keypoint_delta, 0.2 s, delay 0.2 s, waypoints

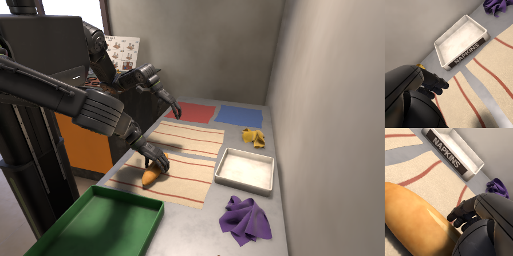R -128 556 689, 9 100 -2, 98 -9 -20, 72, tips 13 -4 104, 17 80 105, 3 80 106, -10 80 102, -23 79 90. L -99 405 860, 0 100 0, -97 0 26, 81, tips 13 10 103, 18 -89 104, 3 -90 105, -11 -90 102, -24 -88 86. Base. Camera 1383, 1 48 88, 100 -3 0

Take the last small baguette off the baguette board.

R500496500505500501495500499t500502500i500501500m500501500r500501500l500502499 L499500499501500501501500501 B501499501
